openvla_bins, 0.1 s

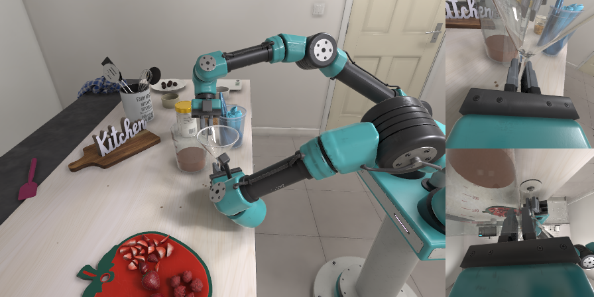R -53 -56 894, 4 100 -8, 99 -2 15, 11. L -13 62 837, -38 -48 79, 92 -22 31, 10. Camera 572, -2 -84 -54

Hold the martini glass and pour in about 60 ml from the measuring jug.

128 128 128 128 128 128 23 128 128 128 128 128 128 18
